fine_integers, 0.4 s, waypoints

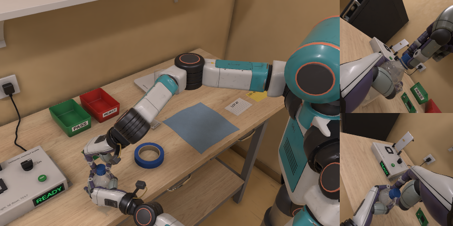R 620 24 152, 0 1 -100, 96 -27 0, 18, tips 3 27 122, 21 58 122, 8 64 124, -8 29 64, -17 31 56. L 640 -13 87, 44 -90 -2, -90 -44 -2, 10, tips 15 -29 119, 20 -62 121, 5 -48 120, -13 -55 118, -28 -90 104. Camera 419 619 866, 0 -78 -63, -100 -5 6
62007,2361,15202,-24952,-19015,-104,1848,253,2747,12184,2101,5800,12185,794,6390,12420,-784,2875,6393,-1723,3096,5650,63957,-1285,8656,15533,-9852,15356,1041,1467,-2941,11875,2032,-6170,12135,482,-4794,12012,-1261,-5549,11848,-2777,-9013,10387

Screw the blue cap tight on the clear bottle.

61832,2111,15086,-24953,-18967,-32,834,1050,3915,12221,1823,6875,12362,494,4990,11920,-772,2827,6262,-1618,3086,5789,64107,-1083,8639,15498,-9716,15208,0,1838,-5197,11150,2053,-5212,11912,424,-4559,11947,-1246,-5391,11801,-2738,-8975,10403
